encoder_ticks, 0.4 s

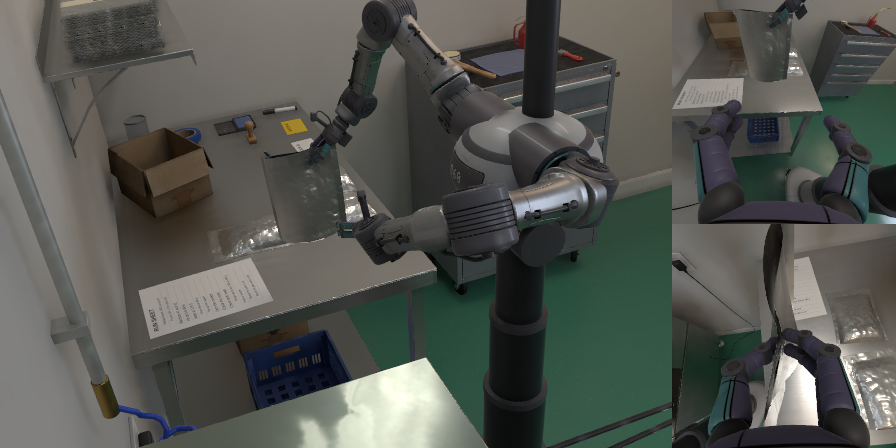R joints 158 36 -55 117 -82 40 122, 274 -441 1218, 72 -3 -69, -7 -100 -2, 0, tips 0 -8 95, 8 4 96, -8 4 96. L joints 110 26 54 110 26 -23 -27, 286 -64 1258, -14 -92 -38, -99 15 1, 68, tips 0 40 97, 8 -40 97, -8 -40 97. Torso joints 589. Camera 605 946 1900, -22 -83 -52, -94 31 -10
3840,2453,1417,3384,1117,2501,3431,0,0,-8,95,8,4,96,-8,4,96,3300,2347,2657,3297,2348,1788,1743,68,0,40,97,8,-40,97,-8,-40,97,589

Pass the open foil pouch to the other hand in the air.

3787,2430,1419,3289,906,2635,3528,0,0,-5,94,8,3,95,-8,3,95,3235,2298,2722,3227,2364,1764,1725,63,0,37,96,8,-37,97,-8,-37,97,589
